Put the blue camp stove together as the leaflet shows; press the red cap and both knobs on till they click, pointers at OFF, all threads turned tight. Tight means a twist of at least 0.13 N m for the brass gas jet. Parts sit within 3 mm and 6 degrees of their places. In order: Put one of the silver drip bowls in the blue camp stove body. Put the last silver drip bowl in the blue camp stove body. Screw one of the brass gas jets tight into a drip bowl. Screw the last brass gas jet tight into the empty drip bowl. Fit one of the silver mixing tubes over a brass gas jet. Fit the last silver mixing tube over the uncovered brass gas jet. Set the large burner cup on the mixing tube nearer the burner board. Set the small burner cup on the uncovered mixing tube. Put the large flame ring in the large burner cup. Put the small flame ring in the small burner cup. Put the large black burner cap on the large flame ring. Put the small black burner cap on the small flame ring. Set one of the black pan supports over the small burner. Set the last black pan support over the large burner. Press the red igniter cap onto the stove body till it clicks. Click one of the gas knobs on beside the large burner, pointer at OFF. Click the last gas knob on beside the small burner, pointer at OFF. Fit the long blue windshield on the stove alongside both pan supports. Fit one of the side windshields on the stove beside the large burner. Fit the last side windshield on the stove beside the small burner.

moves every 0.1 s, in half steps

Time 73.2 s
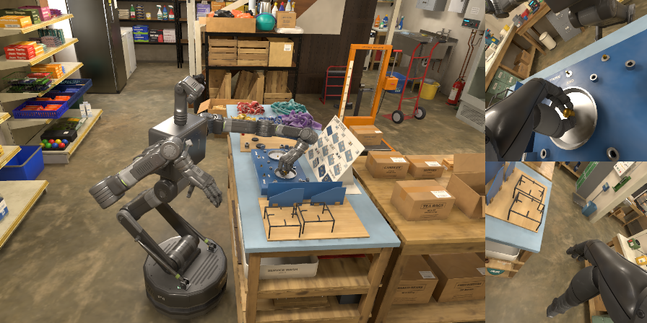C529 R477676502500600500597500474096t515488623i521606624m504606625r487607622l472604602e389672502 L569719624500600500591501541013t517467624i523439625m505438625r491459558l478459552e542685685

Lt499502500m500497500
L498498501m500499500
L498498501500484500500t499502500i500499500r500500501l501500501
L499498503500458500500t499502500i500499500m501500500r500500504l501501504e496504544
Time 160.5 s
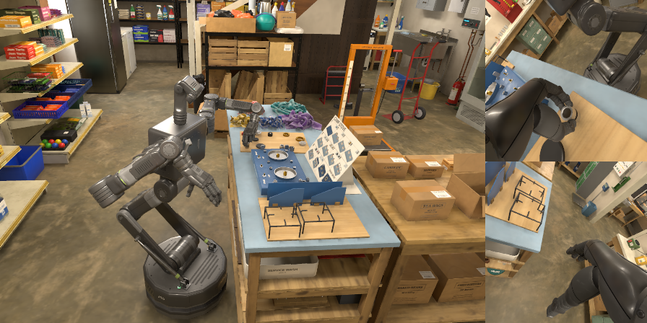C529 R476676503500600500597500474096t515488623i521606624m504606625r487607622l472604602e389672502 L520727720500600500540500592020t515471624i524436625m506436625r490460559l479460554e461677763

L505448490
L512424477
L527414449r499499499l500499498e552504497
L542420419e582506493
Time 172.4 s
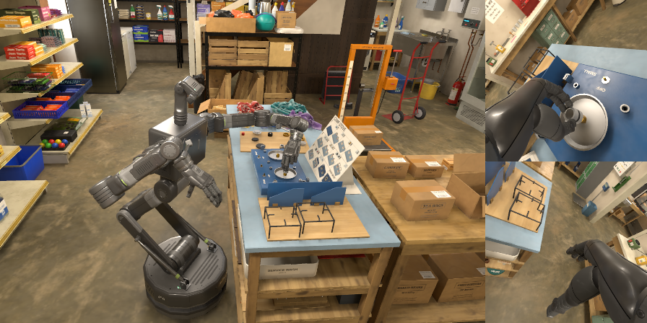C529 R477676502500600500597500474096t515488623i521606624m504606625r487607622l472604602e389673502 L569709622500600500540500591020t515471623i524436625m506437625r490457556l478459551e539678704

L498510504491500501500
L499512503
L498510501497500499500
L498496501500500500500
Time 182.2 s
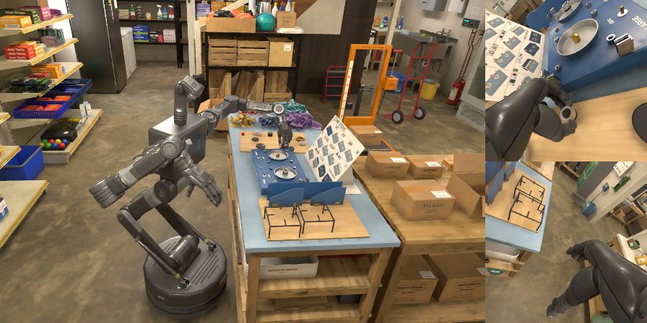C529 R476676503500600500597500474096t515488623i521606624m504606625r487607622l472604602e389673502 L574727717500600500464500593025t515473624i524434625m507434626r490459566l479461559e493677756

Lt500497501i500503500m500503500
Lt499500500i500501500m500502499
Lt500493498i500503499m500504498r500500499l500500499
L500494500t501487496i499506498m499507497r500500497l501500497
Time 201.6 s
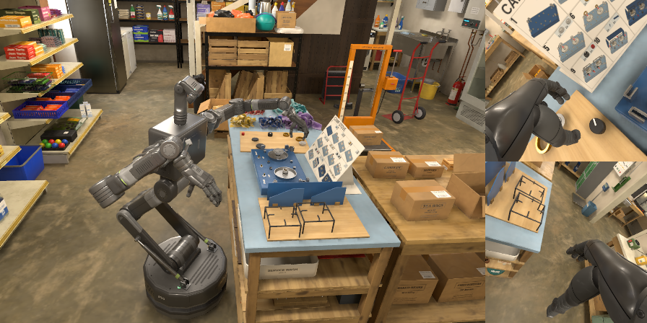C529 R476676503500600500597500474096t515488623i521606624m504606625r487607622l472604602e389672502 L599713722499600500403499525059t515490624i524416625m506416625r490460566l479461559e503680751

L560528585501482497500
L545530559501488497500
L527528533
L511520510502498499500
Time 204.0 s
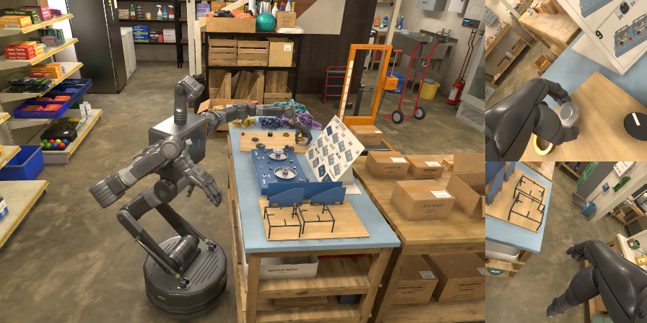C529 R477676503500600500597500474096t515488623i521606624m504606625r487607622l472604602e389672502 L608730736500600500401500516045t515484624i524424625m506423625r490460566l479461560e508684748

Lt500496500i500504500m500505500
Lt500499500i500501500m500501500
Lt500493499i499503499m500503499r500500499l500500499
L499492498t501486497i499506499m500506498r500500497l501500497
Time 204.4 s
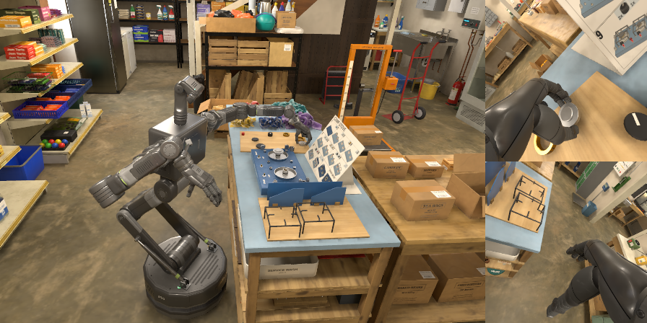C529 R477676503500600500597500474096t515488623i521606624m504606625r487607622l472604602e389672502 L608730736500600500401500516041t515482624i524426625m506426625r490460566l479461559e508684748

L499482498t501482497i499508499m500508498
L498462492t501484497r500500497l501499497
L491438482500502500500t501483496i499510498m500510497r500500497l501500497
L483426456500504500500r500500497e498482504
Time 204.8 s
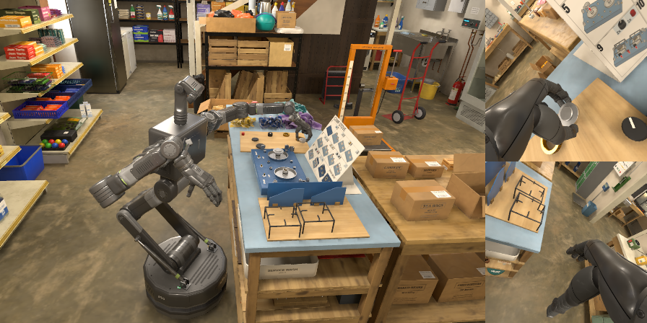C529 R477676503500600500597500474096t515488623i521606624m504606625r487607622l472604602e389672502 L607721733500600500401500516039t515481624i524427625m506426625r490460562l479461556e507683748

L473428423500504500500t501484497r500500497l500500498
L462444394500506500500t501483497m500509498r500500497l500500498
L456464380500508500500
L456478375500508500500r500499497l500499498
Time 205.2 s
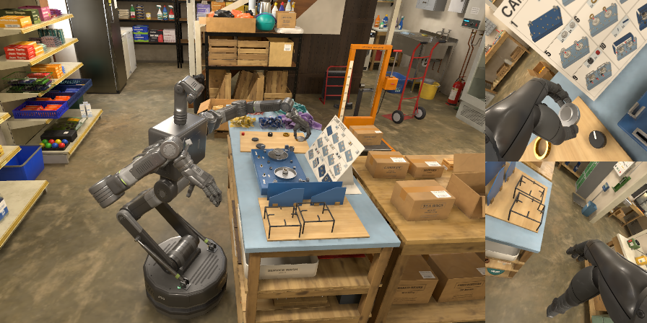C529 R476676502500600500597500474096t515488623i521606624m504606625r487607622l472604602e389672502 L600712713501600500402501521039t515481624i524427625m507427625r491460559l479461553e506681749

L455486373498510501500
L455488373499510503500
L455490373499510503500t501484497i499507499m499507498r499499499l500499499
L455488373500510500500e536508471
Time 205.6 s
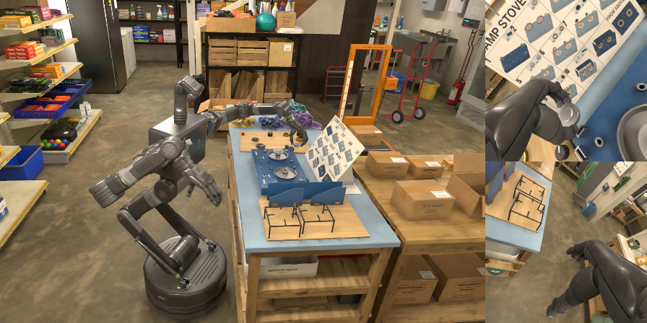C529 R477676502500600500597500474096t515488623i521606624m504606625r487607622l472604602e389672502 L591710688500600500404500527039t515481624i524427625m506427625r490459557l479459552e511682746

L454488376500510500500t501485497r499499499l500499499e543506463
L454488376500510500500r500498499e549508454
L456490375498510501500e553510448
L455490373498510501500
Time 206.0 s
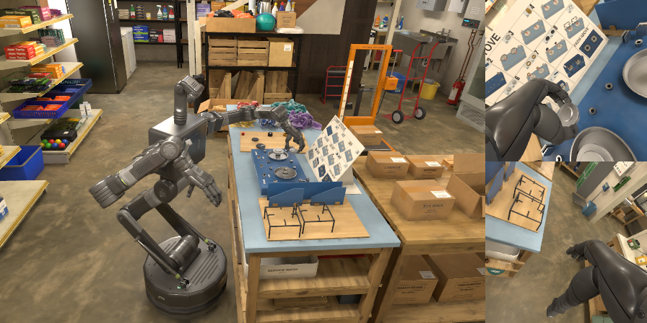C529 R476676502500600500597500474096t515488623i521606624m504606625r487607622l472604602e389672502 L582708663500600500406500533039t515481624i523427625m506427625r490457556l478458551e520684738

L456488375498508501500
L454490376501508502500
L454490376501508502500
L457492381500508500500
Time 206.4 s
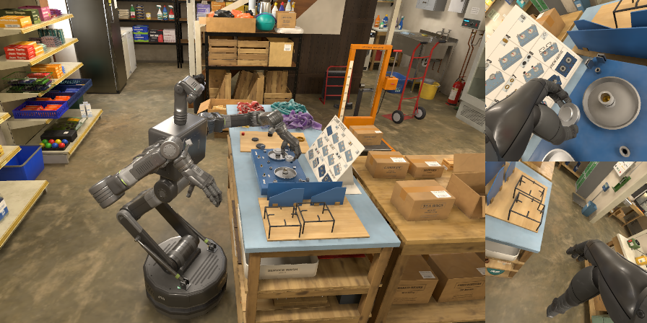C529 R477676502500600500597500474096t515488623i521606624m504606625r487607622l472604602e389672502 L573706638500600500408499538039t515481624i523427625m506427625r490457556l478458551e531686722

L461498395e540498415
L469508421500504500500e528500437
L480518451e515504463
L492520479
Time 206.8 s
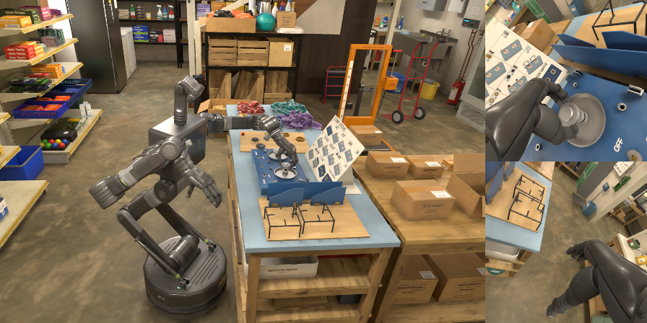C529 R477676502500600500597500474096t515488623i521606624m504606625r487607622l472604602e389673502 L568709624500600501409499540039t515481624i523427625m506427625r490457556l478458551e538686708

L497510495
hold
hold
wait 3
L500498504
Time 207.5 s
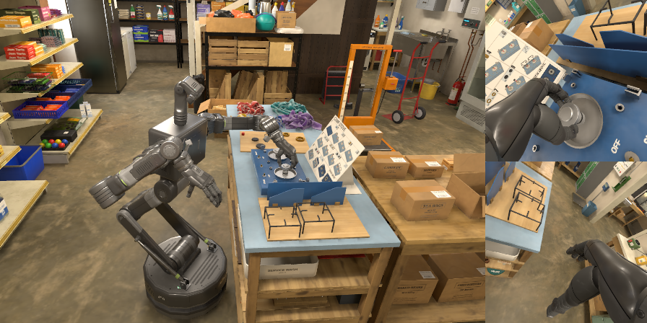C529 R477676502500600500597500474096t515488623i521606624m504606625r487607622l472604602e389673502 L568709623500600500409500540039t515481624i523427625m506427625r490457556l478458551e538687708

L500498507
hold
hold
hold
L500500500
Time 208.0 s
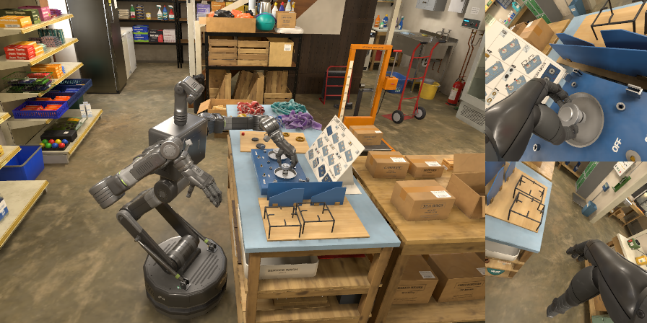C529 R477676502500600500597500474096t515488623i521606624m504606625r487607622l472604602e389673502 L568709624500600500409500540039t515481624i523427625m506427625r490457556l478458551e538687708

L500502500
L501504497
L500506500
L500508500
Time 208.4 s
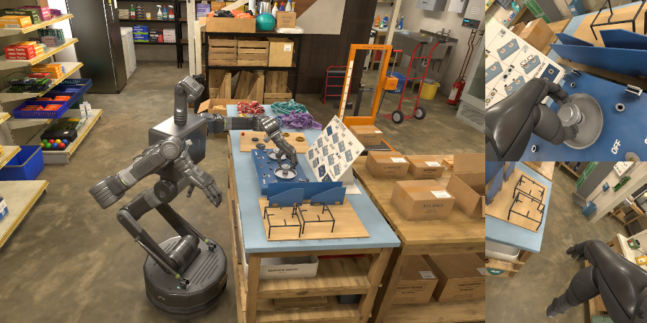C529 R477676502500600500597500474096t515488623i521606624m504606625r487607622l472604602e389673502 L568710623500600500409499541039t515481624i523427625m506427625r490457556l478458551e538688708

L499510503
L499510503
L499510503
L499510503
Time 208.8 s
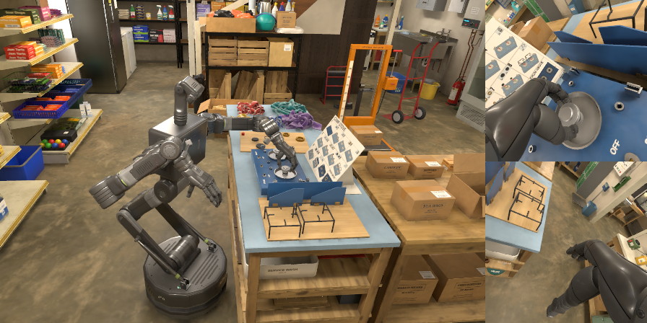C529 R477676502500600500597500474096t515488623i521606624m504606625r487607622l472604602e389673502 L568713623500600500409499540039t515481624i523427625m506427625r490457556l478458551e537689708

hold
L499498503
hold
hold
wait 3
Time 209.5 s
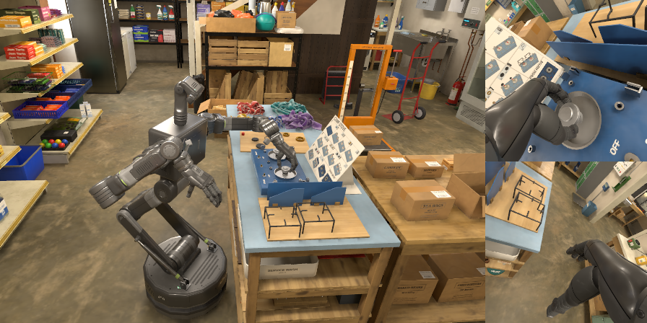C529 R477676502500600500597500474096t515488623i521606624m504606625r487607622l472604602e389673502 L568713623500600500409500540039t515481624i523427625m506427625r490457556l478458551e537689708

Lt500486498
Lt500494499i500503499m500503499
Lt500501500i500499500m500499500
hold
Lt500501500i500498500m500498500
Lt500502500i500498500m500498500
Lt500504500i500496500m500496500
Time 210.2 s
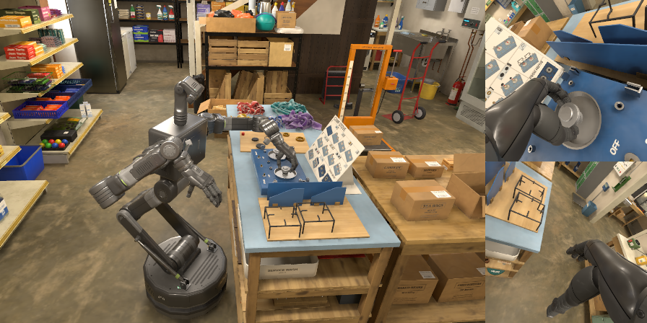C529 R477676502500600500597500474096t515488623i521606624m504606625r487607622l472604602e389673502 L568713623500600500409500540044t515484624i524425625m506424625r490457556l478458551e537689708

Lt500505500i500495500m500495500r500502504l500501504
Lt500503500r500501503l500501503
Lr500502507l501502506
Li500499500r500500504l500501503
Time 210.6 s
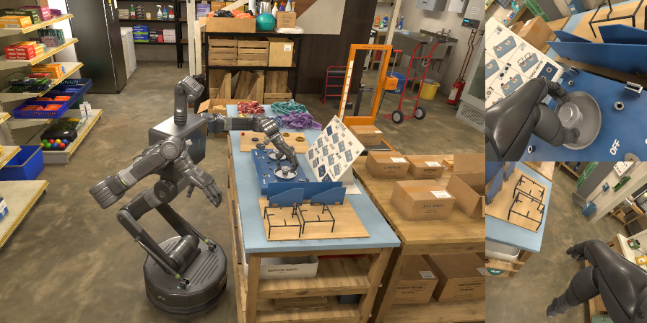C529 R477676502500600500597500474096t515488623i521606624m504606625r487607622l472604602e389673502 L568713623500600500409499540053t515488624i524420625m506419625r490459560l478460555e537689708

Lr500500504l500500503
Lr500500502l500500502
Lr500500502
hold
L498492501r500501501l501500501
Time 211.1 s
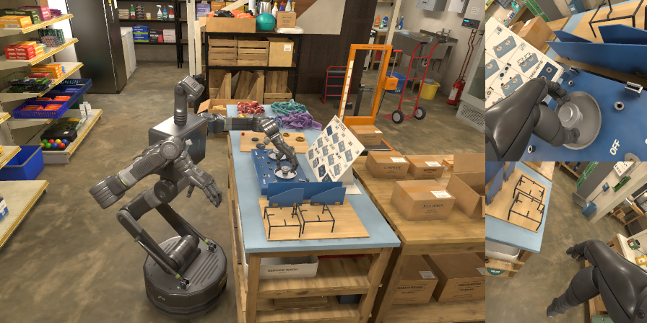C529 R477676502500600500597500474096t515488623i521606624m504606625r487607622l472604602e389673502 L568713623500600500409499540053t515488624i524420625m506419625r490459565l478461558e537689708

L498484501r500501501
L499474503
L500468504i500499500m501499500r500500501l500500501
L505464516499498498500t500506500i500493500m501493500
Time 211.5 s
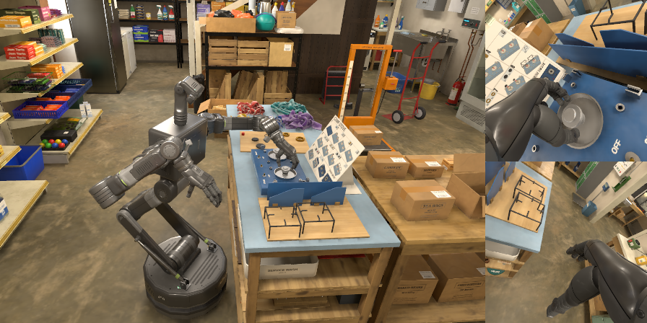C529 R477676502500600500597500474096t515488623i521606624m504606625r487607622l472604602e389673502 L568709623500600500409500540053t515488624i524419625m506419625r490460566l479461559e538687708

L510462536500496500500t500508500i500491500m500491500
L519470568500492500500
L527484596500488500500
L532496616500484500500m500499500
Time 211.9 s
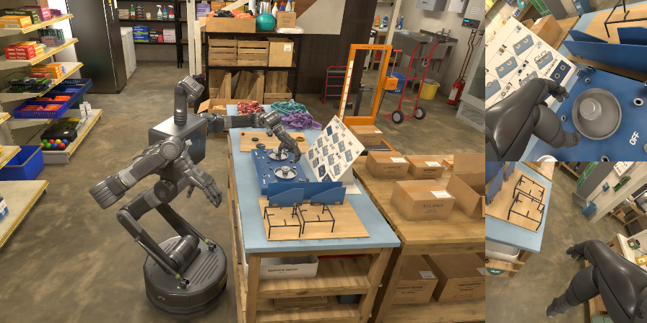C529 R477676502500600500597500474096t515488623i521606624m504606625r487607622l472604602e389673502 L572704634500600500407500536069t514495624i524411625m506411625r490460566l479461560e535685716

L536500623500482500500
L536502626500482500500e446490586
L536502623500480500500
L537502625500478500500
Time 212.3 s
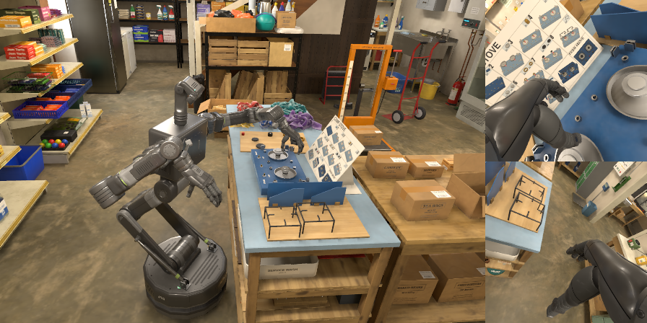C529 R477676502500600500597500474096t515488623i521606624m504606625r487607622l472604602e390673502 L579704659500600500403500524070t514496624i524411625m506410625r490460566l479461560e525684732

L536502623500476500500
L536504623500476500500
L536502623500476500500
L536502623500476500500
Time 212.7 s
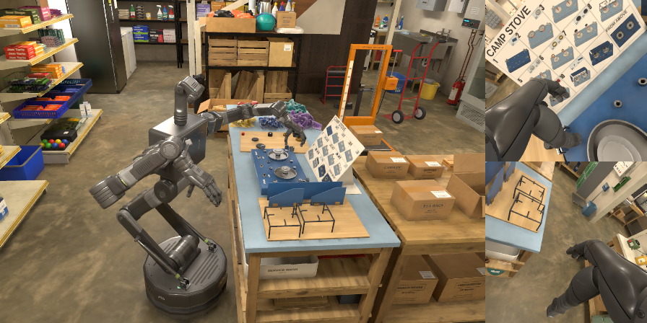C529 R476676502500600500597500474096t515488623i521606624m504606625r487607622l472604602e390673502 L586705683500600500400500508070t515496624i524411625m506410625r490460566l479461560e515682743

L536502623502474499500
L535502621502474499500
L537502620502476499500
L538502622500476500500
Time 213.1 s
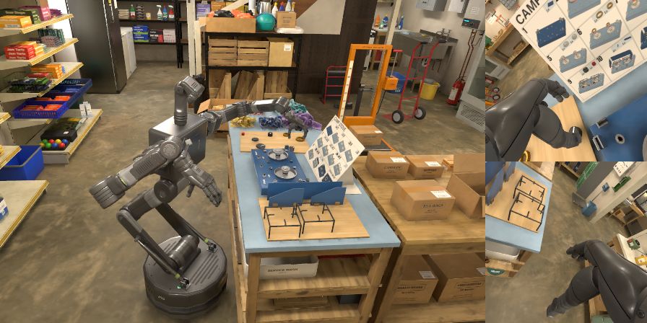C529 R476676502500600500597500474096t515488623i521606624m504606625r487607622l472604602e390673502 L593706707500600500400500491070t515496624i524411625m506410625r490460566l479461560e507681749

L537504620500476500500
L535504621500478500500
L536504623502478499500
L535512621502480499500
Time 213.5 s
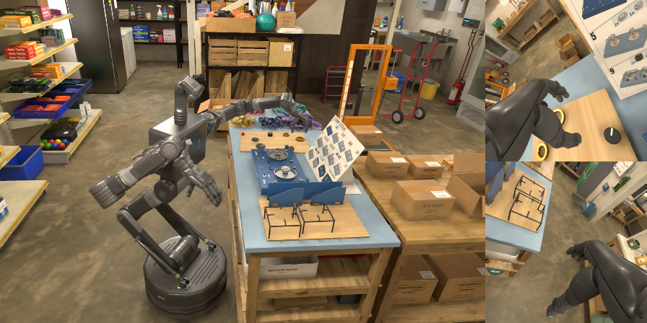C529 R476676503500600500597500474096t515488623i521606624m504606625r487607622l472604602e390673502 L601707732499600499403499475070t515496624i524411625m506410625r490460566l479461560e505680750

L535522617502482499500
L529542599502486499500e508498498
L525560576502488499500
L516558546
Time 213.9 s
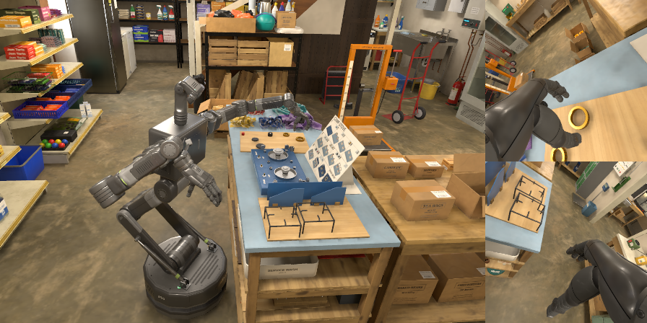C529 R477676503500600500597500474096t515488623i521606624m504606625r487607622l472604602e389673502 L607714752499600500406499465070t515496624i524411625m506410625r490460566l479461560e507680749

L508548521
L502526503
L499510498
hold
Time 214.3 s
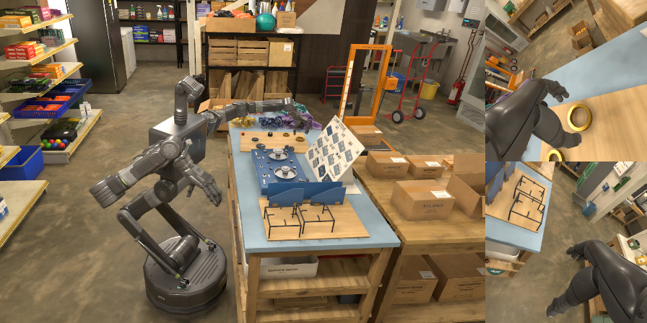C529 R477676503500600500597500474096t515488623i521606624m504606625r487607622l472604602e389673502 L608721755500600500407500464070t515496624i524411625m506410625r490460566l479461560e507681749

hold
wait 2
L500498496
hold
L500496496
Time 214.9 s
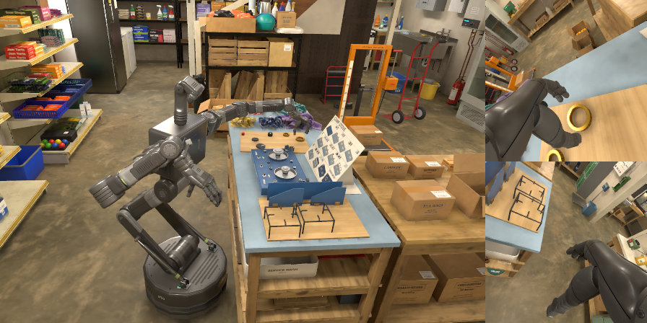C529 R477676503500600500597500474096t515488623i521606624m504606625r487607622l472604602e389673502 L608721754500600500407500464070t515496624i524411625m506410625r490460566l479461560e507681749

hold
hold
hold
L499512498
L499524498
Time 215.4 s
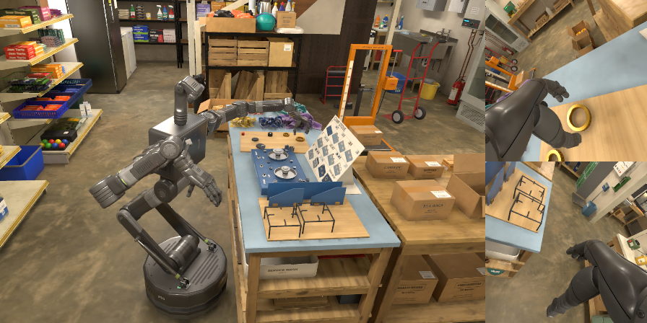C529 R477676503500600500597500474096t515488623i521606624m504606625r487607622l472604602e389673502 L608721754500600500407500464070t515496624i524411625m506410625r490460566l479461560e507681749

L499536498500498500500
L500538500t500496500i500503500m500503500
L500534500t500491500i500509500m500508500
L500524500t501498500i500501500m500501500
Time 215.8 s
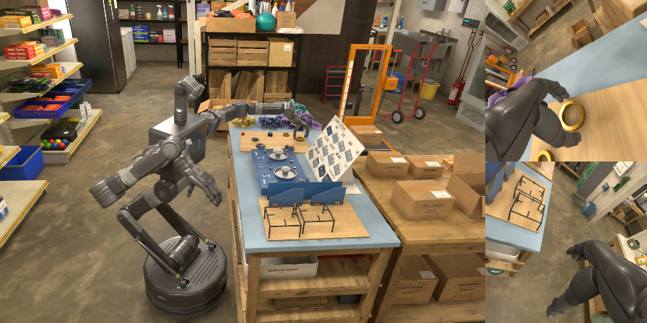C529 R477676503500600500597500474096t515488623i521606624m504606625r487607622l472604602e389673502 L608729754500600500407500464063t515492624i524414625m506413625r490460566l479461560e506682749

Lt501492500i500504500m500503500r500500499l500500499
L499502498t500497500i500504500m500504500r500501500l500501500
Lt500496500i500505500
Lt500497500i500505500m500505500
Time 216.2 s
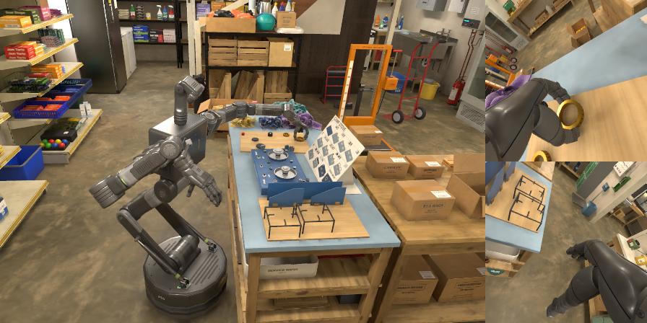C529 R477676503500600500597500474096t515488623i521606624m504606625r487607622l472604602e389673502 L608731754500600500407500464054t515487624i524418625m506418625r490460566l478461560e506683749

Lt500496500i500502500m500501500r500499500
Lt501489499i499505500m500504499r500499498l501499498
Lt501482497i499507499m500507498r500500497
L499492498r500500497l501499497
L500484500t501482497i499510499m500509498r500500497l501500497
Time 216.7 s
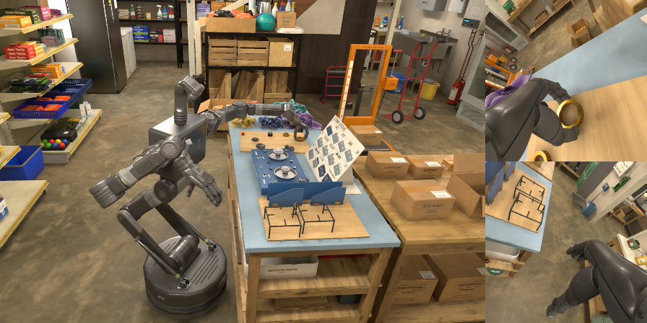C529 R477676503500600500597500474096t515488623i521606624m504606625r487607622l472604602e389673502 L608731754500600500407500464051t516485624i524419625m506419625r490460564l479461558e506683749

L494468490500504500500r500500497
L483452471500510500500t500484498r500500497l500500498
L467444441500518500500t500485498r500500497l500500498
L452448412500528500500i500509499m500508499l500500498
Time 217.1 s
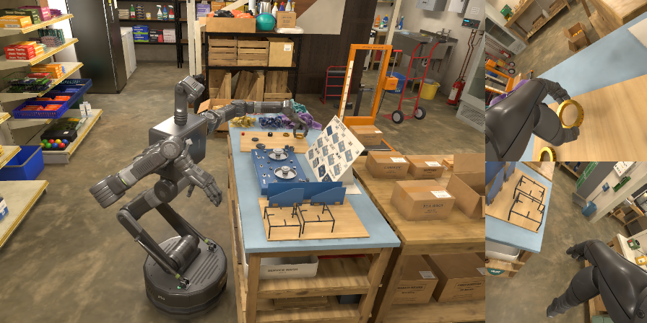C529 R477676503500600500597500474096t515488623i521606624m504606625r487607622l472604602e389673502 L605723749500600500405500470051t515485624i523420625m506419625r490460560l479461555e503680751

L442454392500536500500t500485498i500508499m500507499r500499497l500499498
L437460386500540500500t500486498i500507499l500499498
L435462383498546501500t500487499m500506499
L436462385498548501500t501488499i499506500r499499499l500499499
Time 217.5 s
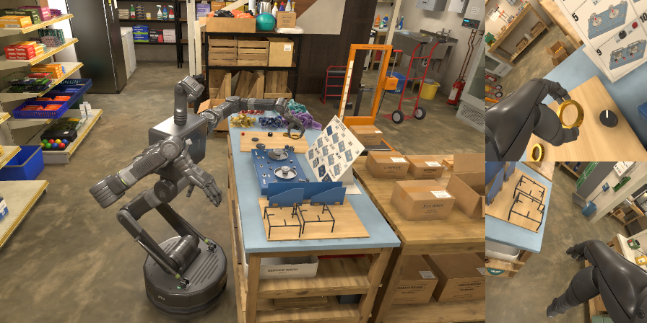C529 R476676503500600500597500474096t515488623i521606624m504606625r487607622l472604602e389673502 L593715727501600501400501495051t515485624i524420625m506419625r491459557l479460552e496676755

L437462384498550501500r499499499l500499499
L436462382498550501500
L437462384498550501500r500499499
L437462384498550501500
